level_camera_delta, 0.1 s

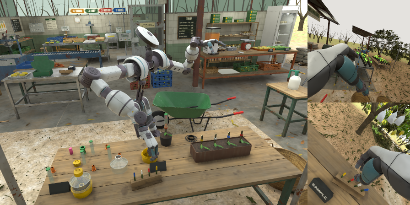R -31 829 979, -2 100 -5, 45 -3 -89, 23, tips 22 36 153, 34 79 155, 9 80 155. L 633 327 1938, 58 55 -59, -81 44 -39, 119, tips 21 13 152, 30 -130 154, 6 -130 154. Base. Camera 1041, -1 42 91, 100 2 0

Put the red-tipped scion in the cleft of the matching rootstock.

R489520498505511498501t500500500i500501501m500500500 L500500500 B500500500
